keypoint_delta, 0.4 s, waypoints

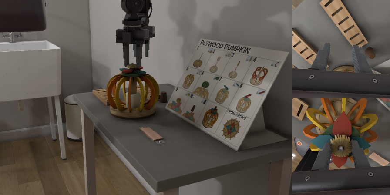R -48 200 1145, 0 100 0, 90 0 -43, 37. L -22 203 1405, 0 100 0, 96 0 -28, 40. Base. Camera 1146, 0 28 96, 100 0 0

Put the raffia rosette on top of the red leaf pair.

R499506500489500506512500495 L500500500 B500500500
